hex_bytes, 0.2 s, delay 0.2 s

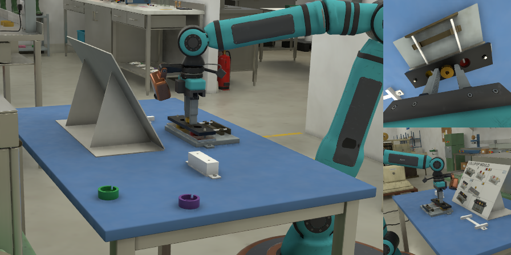R 10 419 1795, 1 100 0, 32 0 -95, 36. Camera 476, 1 24 97, 100 -3 0

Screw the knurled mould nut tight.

7F67FF7FF80580D2E9AC8
